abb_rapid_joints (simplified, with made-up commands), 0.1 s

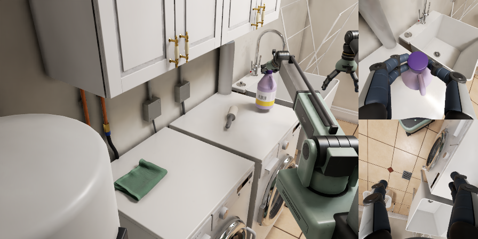R joints 2 112 143 0 -112 -70, 575 -184 285, 0 0 -100, 37 93 0, 126, tips 0 -75 146, 12 74 147, -12 74 147. L joints -9 97 257 0 -44 90, 908 37 260, 79 -12 -60, -16 -99 -1, 32, tips 0 24 145, 12 -25 146, -12 -26 146. Torso joints 663. Camera -710 767 931, 86 -11 -50, -13 -99 -1
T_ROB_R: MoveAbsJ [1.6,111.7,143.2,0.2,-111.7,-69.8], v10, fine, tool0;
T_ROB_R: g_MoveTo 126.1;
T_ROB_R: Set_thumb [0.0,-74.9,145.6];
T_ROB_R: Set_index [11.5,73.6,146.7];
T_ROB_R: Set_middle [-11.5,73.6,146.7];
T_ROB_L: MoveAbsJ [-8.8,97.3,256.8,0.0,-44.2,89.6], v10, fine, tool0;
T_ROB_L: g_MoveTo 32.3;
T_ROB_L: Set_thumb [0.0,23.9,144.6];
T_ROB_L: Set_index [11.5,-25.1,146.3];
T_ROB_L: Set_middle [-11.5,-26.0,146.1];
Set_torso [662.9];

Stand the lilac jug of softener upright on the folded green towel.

T_ROB_R: MoveAbsJ [1.7,111.7,142.2,0.2,-111.6,-69.8], v40, fine, tool0;
T_ROB_L: MoveAbsJ [-8.8,99.0,257.3,0.1,-45.7,89.5], v200, fine, tool0;
T_ROB_L: g_MoveTo 17.5;
T_ROB_L: Set_thumb [0.0,-5.8,130.4];
T_ROB_L: Set_index [11.5,-1.2,138.1];
T_ROB_L: Set_middle [-11.5,-1.4,137.5];
